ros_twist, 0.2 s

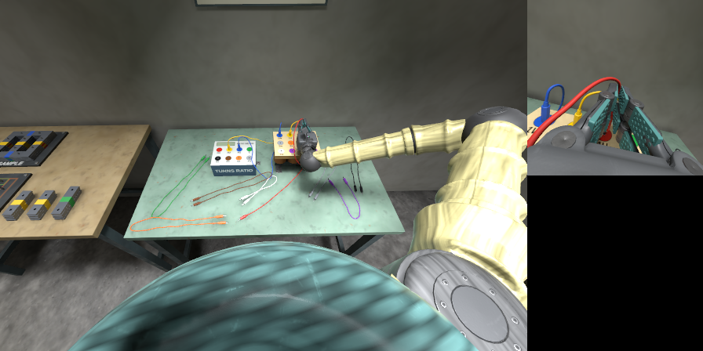R 784 -403 221, 97 -26 -2, -26 -97 0, 5. Base. Head -16 53. Camera 121 -21 809, 58 -17 -80, -28 -96 0

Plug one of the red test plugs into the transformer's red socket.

twist: {linear: {x: 0.000, y: 0.000, z: 0.000}, angular: {x: 0.00, y: 0.00, z: 0.00}}
gripper: {position: 0.000}
cmd_vel: {linear: {x: 0.000, y: 0.000}, angular: {z: 0.00}}
head: {pan: 0.00, tilt: 0.00}
